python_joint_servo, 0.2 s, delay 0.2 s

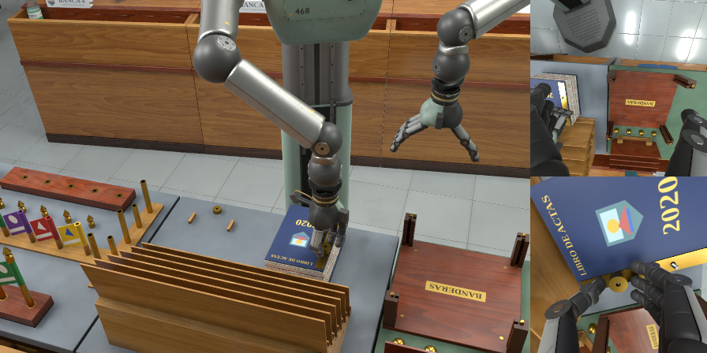R joints 85 8 -122 79 -56 1 17, 523 -42 115, 1 0 -100, -83 56 0, 34, tips 0 -27 145, 23 24 147, 0 25 147, -23 24 146. L joints 108 49 -115 124 -73 5 51, 427 225 303, -2 -4 -100, 38 92 -4, 126, tips 0 93 134, 23 -90 136, 0 -91 136, -23 -91 136. Torso joints 892. Base. Camera 1560 -166 1165, -78 -1 -62, 4 100 -6
right.servo_j([1.487, 0.141, -2.135, 1.388, -0.983, 0.009, 0.302])
right.gripper.move(0.034)
right.move_thumb(0.000, -0.027, 0.145)
right.move_index(0.023, 0.024, 0.147)
right.move_middle(0.000, 0.025, 0.147)
right.move_ring(-0.023, 0.024, 0.146)
left.servo_j([1.881, 0.861, -2.009, 2.172, -1.266, 0.081, 0.886])
left.gripper.move(0.126)
left.move_thumb(0.000, 0.093, 0.134)
left.move_index(0.023, -0.090, 0.136)
left.move_middle(0.000, -0.091, 0.136)
left.move_ring(-0.023, -0.091, 0.136)
torso.move(0.892)
base.move(0.000, 0.000, 0.000)

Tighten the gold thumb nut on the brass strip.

right.servo_j([1.547, 0.101, -2.241, 1.408, -0.895, 0.066, -0.506])
right.move_index(0.023, 0.024, 0.146)
right.move_middle(0.000, 0.025, 0.148)
right.move_ring(-0.023, 0.023, 0.146)
left.servo_j([1.881, 0.860, -2.009, 2.172, -1.266, 0.082, 0.886])
left.move_middle(0.000, -0.090, 0.136)
left.move_ring(-0.023, -0.090, 0.136)
